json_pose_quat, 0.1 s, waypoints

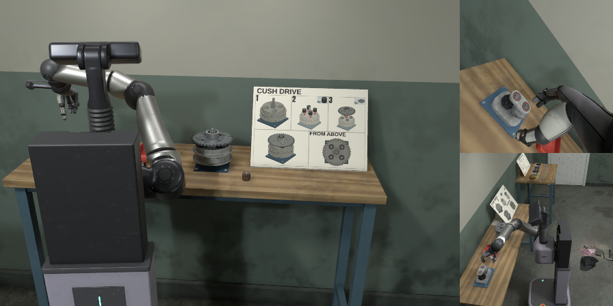R 433 206 1029, 1 0 -100, 99 -13 1, 55, tips 13 5 104, 20 73 105, 5 73 105, -8 34 55. Base. Camera -1062 -284 1515, 92 -4 -39, -4 -100 1
{"arm": {"position": [0.433, 0.206, 1.029], "rotation": [0.002, 0.750, 0.661, 0.005], "gripper": 0.055, "thumb": [0.013, 0.005, 0.104], "index": [0.020, 0.073, 0.105], "middle": [0.005, 0.073, 0.105], "ring": [-0.008, 0.034, 0.055]}, "base": [0.000, 0.000, 0.000]}

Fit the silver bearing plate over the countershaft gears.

{"arm": {"position": [0.430, 0.206, 1.030], "rotation": [0.000, 0.754, 0.657, 0.001]}, "base": [0.000, 0.000, 0.001]}
